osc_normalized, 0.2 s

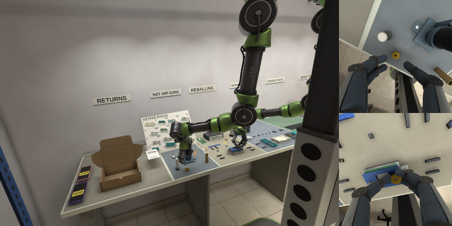R 385 -31 834, 1 0 -100, -16 -99 0, 13, tips 0 -18 144, 12 8 144, -12 17 147. L 337 419 857, 0 0 -100, 43 -90 0, 34, tips 0 26 146, 12 -25 147, -12 -25 147. Base. Camera -428 755 1411, 91 -30 -28, -32 -94 -7

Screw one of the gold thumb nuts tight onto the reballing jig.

[0.000, 0.000, 0.000, 0.000, 0.000, 0.000, 0.74, 0.000, -0.017, 0.001, 0.000, 0.017, -0.002, 0.000, 0.024, 0.002, 0.000, 0.000, 0.000, 0.000, 0.000, 0.000, 0.46, 0.000, 0.000, 0.000, 0.000, 0.000, 0.000, 0.000, 0.000, 0.000, 0.000, 0.000, 0.000]
